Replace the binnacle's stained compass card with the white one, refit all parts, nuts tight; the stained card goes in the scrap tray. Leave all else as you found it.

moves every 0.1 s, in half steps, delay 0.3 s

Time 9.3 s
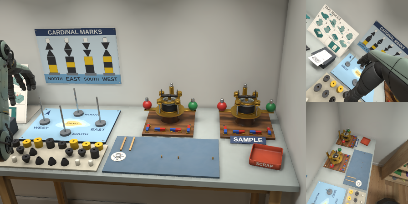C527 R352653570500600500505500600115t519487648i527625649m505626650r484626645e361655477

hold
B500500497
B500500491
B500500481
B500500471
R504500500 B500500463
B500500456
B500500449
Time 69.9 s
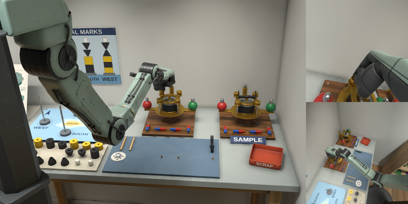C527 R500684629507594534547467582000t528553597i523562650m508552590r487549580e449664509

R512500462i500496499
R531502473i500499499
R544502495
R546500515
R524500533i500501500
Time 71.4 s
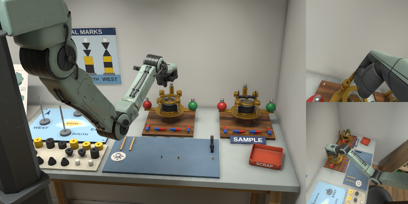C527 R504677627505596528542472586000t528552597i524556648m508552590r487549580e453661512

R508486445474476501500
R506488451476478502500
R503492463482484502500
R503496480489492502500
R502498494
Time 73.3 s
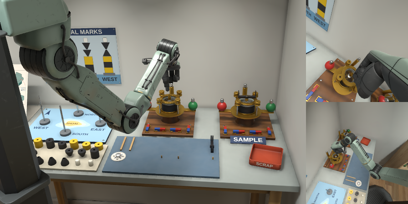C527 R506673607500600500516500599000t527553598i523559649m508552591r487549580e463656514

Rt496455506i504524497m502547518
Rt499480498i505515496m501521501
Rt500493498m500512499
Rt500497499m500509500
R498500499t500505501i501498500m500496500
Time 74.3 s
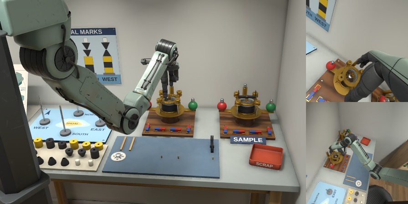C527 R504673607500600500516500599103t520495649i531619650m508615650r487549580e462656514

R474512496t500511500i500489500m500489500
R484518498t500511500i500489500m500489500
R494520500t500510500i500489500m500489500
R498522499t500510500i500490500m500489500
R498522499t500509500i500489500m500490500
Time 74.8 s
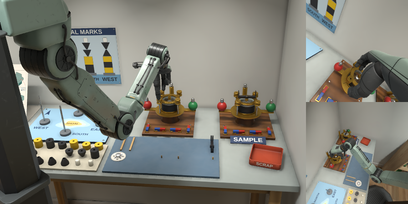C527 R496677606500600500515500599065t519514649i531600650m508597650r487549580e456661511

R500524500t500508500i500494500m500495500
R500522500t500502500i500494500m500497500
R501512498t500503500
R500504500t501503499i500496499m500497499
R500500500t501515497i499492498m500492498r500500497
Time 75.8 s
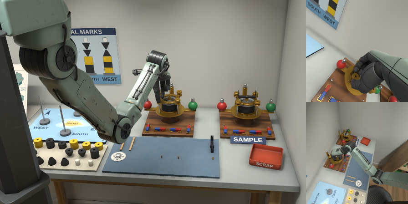C527 R495684606500600500515500599028t520533648i530581649m508581649r487548579e455662509

Rt500504500i500495500m500495500
Rt500505500i500493500m500494500
Ri500493500m500495500
Rt500499500i500496500m500499500
Rt500504499i500498499m500499499r500500499
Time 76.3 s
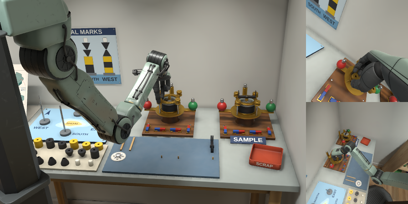C527 R495684606500600500515500599022t520535649i530576650m508576650r487548580e455662509

Rt501509497i499497498m500497498r500500497
R500500500500496500500r500500496
R500500500500468500500t501508498i499496499m500496499r500500496
R500498500500440500500r500500496
R502494501500446500500i500495499r500500497
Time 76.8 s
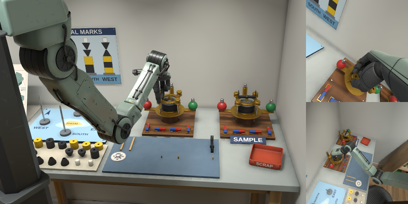C527 R495684606500600500515500599018t519537648i531573650m508574650r487548578e455662509

R502488501t501509498i499494498r500500497
R500480500t502510498m500495498r500501497
R498472499t502511498r500501497
R497472490r500501497
R491478478499504502500r500501497
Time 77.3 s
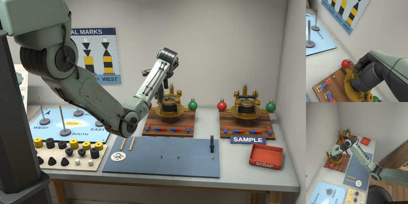C527 R496681606500600500481500598017t519537648i531573650m508573650r487549572e461658512

R482500457499508502500
R473526436500512500500
R467544423500516500500r499502499
R466552421500516500500
R466556421498516499500
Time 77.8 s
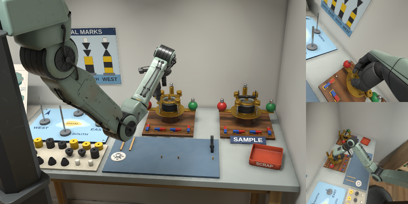C527 R492680597500600500487500599017t520537649i531573650m508573650r487550568e457663506

R468558422497516501500
R468556422499516502500
R468556422500516500500
R468556422498514499500
R467556423497514501500
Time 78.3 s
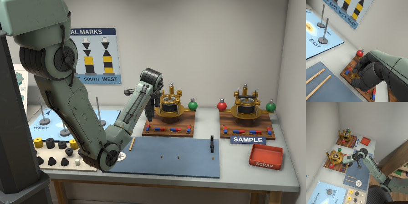C527 R483693577500600500501500600017t520537649i531573650m508573650r486552567e444674487

R473554436497512501500
R483550459500508500500
R493542480
R498530495498502499500
R500518500
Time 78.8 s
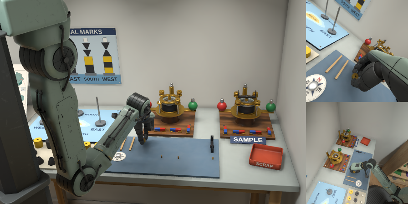C527 R475708557500600500514500599017t520537649i531573650m508573650r486552567e427678463

hold
hold
hold
Rt501510497
Rt501505499i500497499m500498499
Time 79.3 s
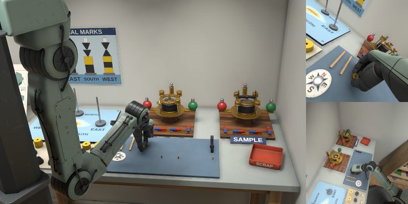C527 R475714556500600500516500599017t520537649i531573650m508573650r486552567e424678459

R500498500t500499500i500501500m500501500
hold
R500498500m500501500
R500496500t500499500i500501500m500501500
R500490500i500502500m500502500
R500476500t500495500i500506500m500506500r500499501
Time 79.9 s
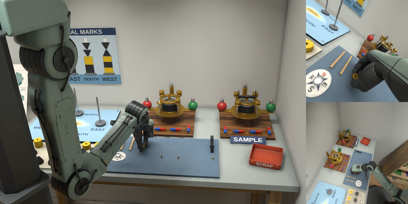C527 R475714556500600500516500599020t520535649i531574650m508574650r486552567e424678459

R503462503t500492500i500509500m500508500r500498505
R514452518t500494500m500507500r501497508
R532446535r501497508
R547448552i500501500r500499506
R556452562r500500504
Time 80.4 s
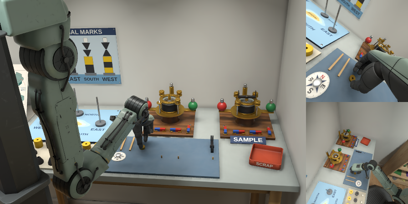C527 R475708556500600500516500599033t520529649i531582650m508581650r486550570e425678461

R557452564t500501500r500500503
R557450564
R557450564
R557452564
R559454565
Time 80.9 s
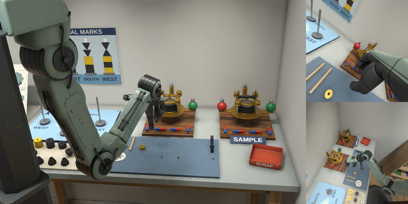C527 R490692574500600499516501599036t519529649i531584650m508584650r487548579e443675484

R559456565
R559460565
R560466567
R554482561
R546498549503500499500
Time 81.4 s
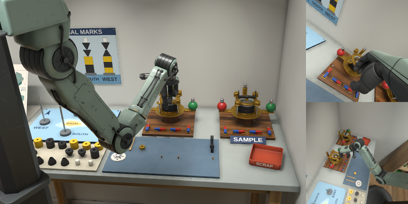C527 R505681590500600499516501599036t520529649i531584650m508584650r487548580e457666500

R526516527
R508526507
R498530499
R496524499
R498514499
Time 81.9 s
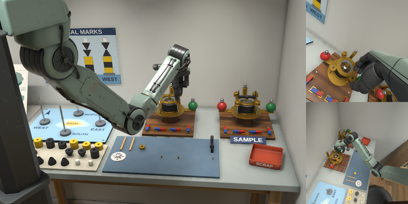C527 R517679603499600499515501599036t520529649i531584650m508584650r487548580e467655512

hold
hold
hold
R500500500t500504500i500495500m500496500
Rt500506500i500494500m500495500
Ri500493500m500495500
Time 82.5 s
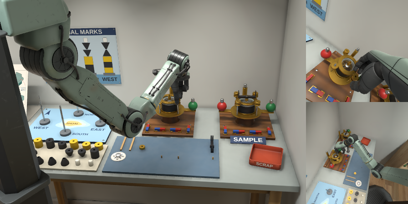C527 R516684603500600500516500599036t520529649i531584650m508584650r487548580e466657510

Rt500505500i500493500m500495500
Rt500505500i500493500m500495500
Rt500505500i500493500m500494500
Rt500500499i500498500m500494500
Rt500503499i499496499m500499499
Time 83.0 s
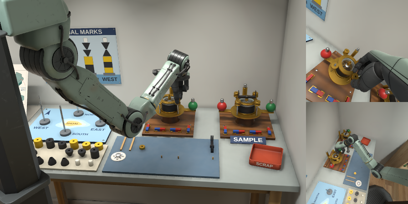C527 R516684603500600500516500599022t520535649i531575651m508577650r487548580e466657510

Rt501508498i499495498m500499499r500500499
Rt501513497i499494498m499498498r500500496
R500500500500482500500t501511498
R500500500500452500500r500500496
R502498501500438500500t502510498m500497499r500500497
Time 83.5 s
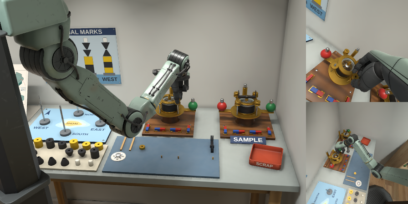C527 R516684603500600500516500599018t519536649i531572651m508574650r487548579e466657510

R502492501500460500500i499494498r500500497
R500484500t503512497i498493498m500496499r500501497
R500474500r500501497
R497470497r500501497
R493474485500502500500r500501497
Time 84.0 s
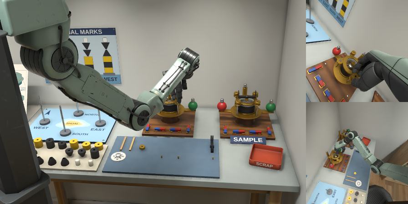C527 R517682603500600500481500598016t519537649i531572651m508573649r487549572e472651513

R486488469499506502500
R473514447499512502500
R465536429500514500500r500502499
R461550421500516500500
R461554421500516500500
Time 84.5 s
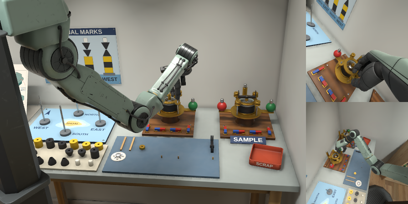C527 R513679596500600500486500599016t519538649i531573651m508573650r487550569e469656509

R461558421497516501500
R463558422497516501500
R462556424499514502500
R462554424500514500500
R463556422498516499500
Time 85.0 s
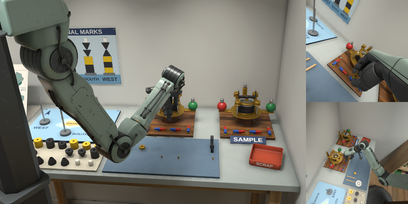C527 R504692576500600500500500600016t519538649i531573651m508573650r487552568e456669492

R465556429498514499500
R474552450499510502500
R486548469499506502500
R494538487498502499500
R499524497
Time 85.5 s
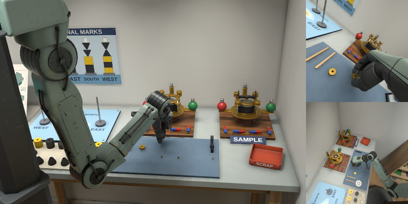C527 R493708555500600501514499599016t519538649i531573651m508573650r487552568e433678469

R500510500
hold
hold
Rt501511497m500497499
Rt501505499i499496499m500499500
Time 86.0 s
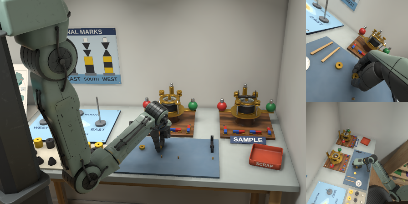C527 R492714553500600500515500599016t519538649i531573651m508573650r487552568e431678466

R500500500t501500500i500501500m500501500
Rt500499500
R500500500i500501500m500501500
R500496500t500499500m500501500
R500490500t500499500i500502500m500502500
R500476500t500495500i500506500m500505500r500499501
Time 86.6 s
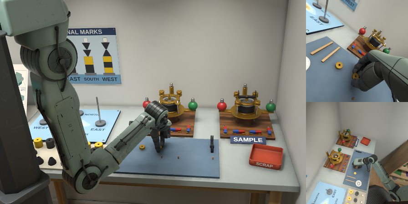C527 R492714553500600500515500599019t519536649i531574651m508574650r487552568e431678466

R500462504t500492500i500509499m500508500r500498505
R508448524m500507500r500499506
R517442545t501497499r500499506
R527442564r500499506
R531446576r500498505
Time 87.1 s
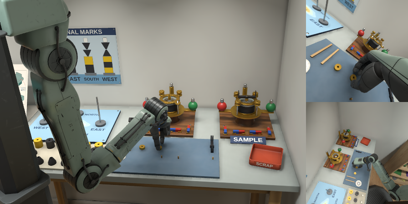C527 R492709553500600500515500599029t519531649i531580651m508579650r487551569e432678467

R530446580r500499504
R530446580
R530446580
R532446580
R534448581
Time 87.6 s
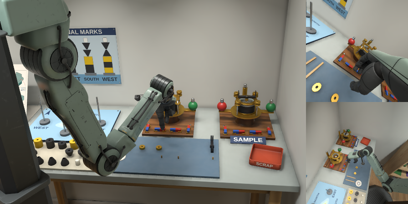C527 R499693571500600499515501599036t520528648i531584650m508584650r487549579e447674484

R533454583
R533466587
R535478590
R536488593
R536494591
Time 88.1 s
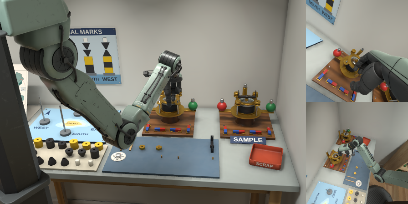C527 R508679594500600499515501599036t520528648i531584650m508584650r487549580e461662505

R531502582
R526512567
R516524538
R507532511
R501532498
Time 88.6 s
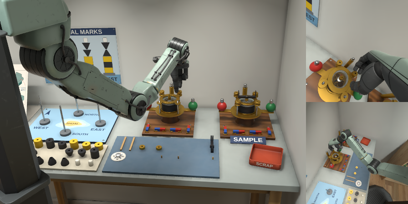C527 R518676619499600498515502599036t520528648i531584650m508584650r487549580e470645523

R499526497
R500514500
R500506500
hold
hold
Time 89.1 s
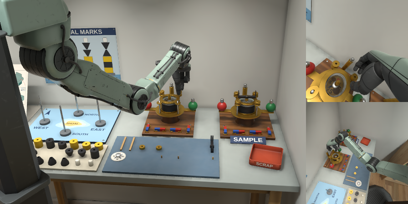C527 R520683623500600499515501599036t520528648i531584650m508584650r487549580e471643525

Ri500498500m500498500
Rt500504501i500495500m500495500
Ri500495500
Rt500504500i500495500m501495500
Rt500505500i500495500m501495500
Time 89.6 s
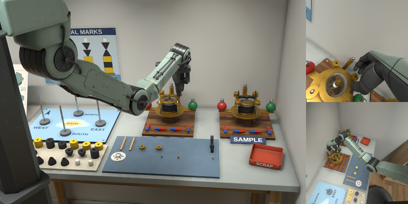C527 R520684624500600500515500599034t520529648i531582650m508582650r487549580e471643524

Rt500505500i500495500m500495500
Rt500504500i500494500m500495500
Rt499500500i500494500m500495500
Rt500502500i499499500m500499500
Rt500507499i499499499m500498499r500500499
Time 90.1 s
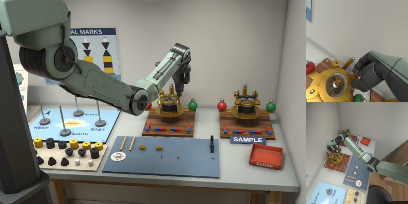C527 R520684623500600500515500599020t520535649i531574650m508574650r487549580e471643524

Rt501511497i499497498m499497498r500500496
Rt501512496i499495498m499495497
R500500500500496500500r500500496
R500498500500472500500i499493499m500494498r500500497
R500498500500446500500t501510498r500500497
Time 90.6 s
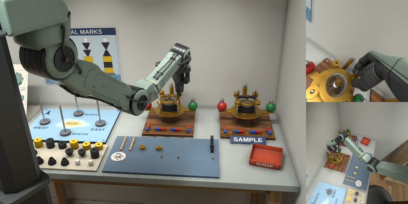C527 R520684623500600500515500599017t520537649i531573650m508574650r487549577e471643524

R502496501502446501500i499494498r500501497
R502490501502470501500
R503482499t501511497m500495498r500501497
R500474500
R498470495r500501497
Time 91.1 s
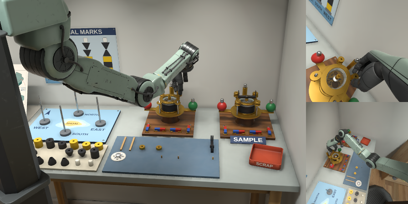C527 R520683624500600500481500598017t519537649i531572650m508572650r487550572e478635527

R493470485499502502500
R486476469497506501500
R477488453498510499500
R471500442500512500500
R466508432499512502500
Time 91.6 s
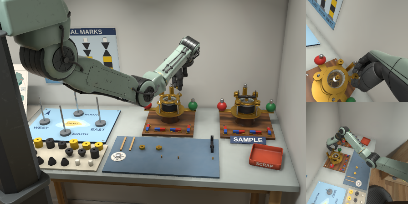C527 R519676621500600500482500598016t519537649i531572650m508573650r487551568e477636527

R463514422499514502500
R463524418499516502500
R461532417497516501500
R461544421497514501500
R467560430497512501500
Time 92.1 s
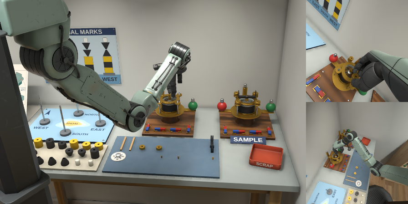C527 R510677603500600501494499600016t519537649i531572650m508573650r487551568e468653514

R473574436497512501500
R473576441500512500500
R472574443500510500500
R472574443498510499500
R477568453498508499500
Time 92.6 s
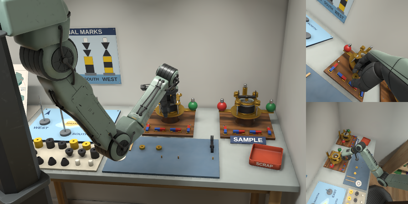C527 R501693583500600500508500600016t519537649i531572650m508573650r487551568e454669494

R485558471500506500500
R494546487
R499532497
R500516500
R500506500
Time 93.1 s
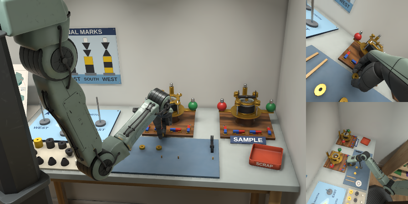C527 R495711571500600500515500599016t519537649i531572650m508573650r487551568e441676479

hold
hold
Rt501506499i500497499m500498499
R500498500t500501500i500499500m500499500
Rt500499500i500501500m500501500
R500498500
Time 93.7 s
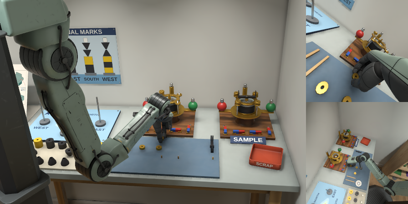C527 R495714571500600500515500599016t519537649i531572650m508573650r487551568e440676477

R500496500t500499500i500501500m500501500
R500490500i500501500m500501500
R500474500t500495500i500506500m500506500r500500501
R500456504t500492500i500509500m500509500r500498505
R502436522t500495500r500497507
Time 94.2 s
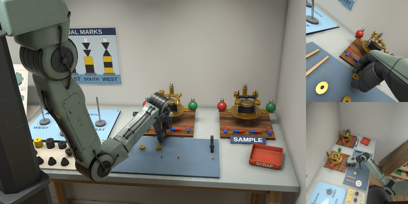C527 R495714571500600500515500599020t519535649i531574650m508574650r487551568e440676478

R502426541r500498508
R503418559r500500506
R504418568
R506418570r500500502
R504422574
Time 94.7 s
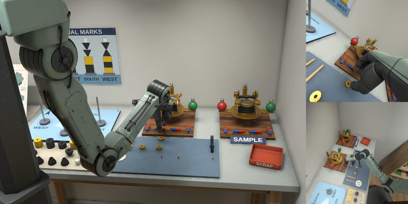C527 R495700575501600500515500599035t519528649i531583650m508583650r487548575e444674484

R504440585r500500501
R508462599
R507478605
R507488607
R507496601
